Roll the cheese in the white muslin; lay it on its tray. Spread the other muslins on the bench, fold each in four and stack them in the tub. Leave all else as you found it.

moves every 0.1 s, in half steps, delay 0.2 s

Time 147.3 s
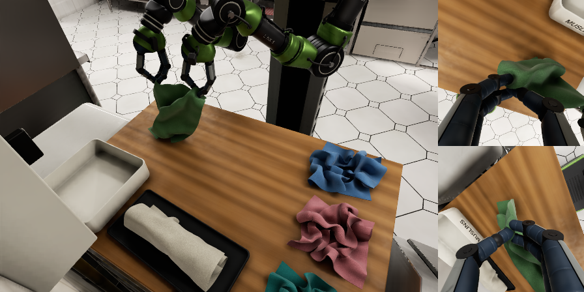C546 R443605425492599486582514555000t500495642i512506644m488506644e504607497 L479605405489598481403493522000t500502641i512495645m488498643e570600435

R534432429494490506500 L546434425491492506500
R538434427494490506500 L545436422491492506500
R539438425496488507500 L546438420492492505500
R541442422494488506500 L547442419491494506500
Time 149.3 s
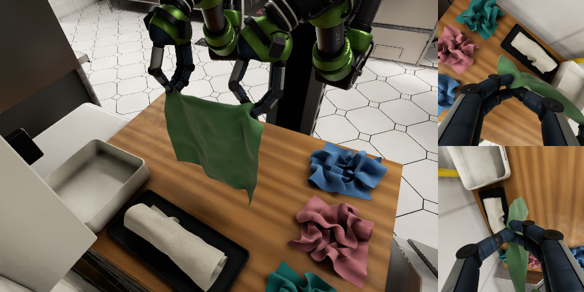C546 R470576368485595474562530573000t500495642i512506644m488506644e499593452 L510576346479591464402480506000t500502641i512495645m488498643e574595409

hold
hold
hold
hold
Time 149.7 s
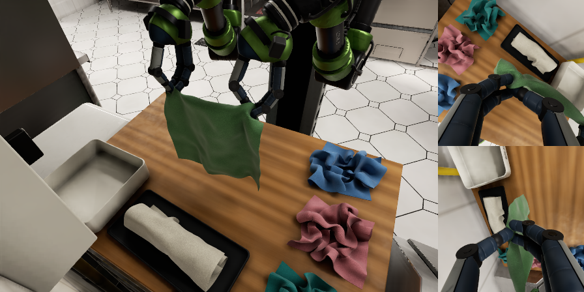C546 R470576368485595473561530573000t500495642i512506644m488506644e499593452 L510576346479591463402480506000t500502641i512495645m488498643e574595409

R500498504
L500498504
R500500504
R501500503502500501500
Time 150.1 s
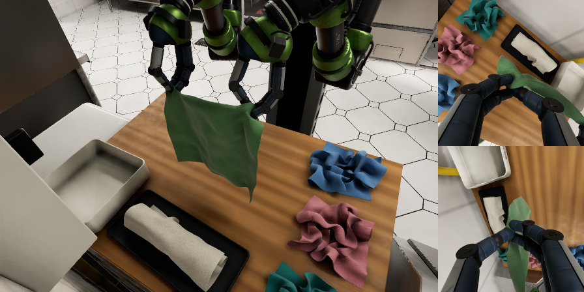C546 R470576368485595473561530573000t500495642i512506644m488506644e499593452 L510576346479591463402480506000t500502641i512495645m488498643e574595409

hold
hold
hold
hold
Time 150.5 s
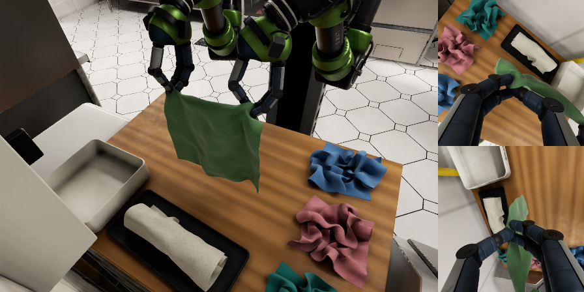C546 R470576368485595474561530573000t500495642i512506644m488506644e498593452 L510576346479591463402480506000t500502641i512495645m488498643e574595409

hold
hold
R501498503
hold
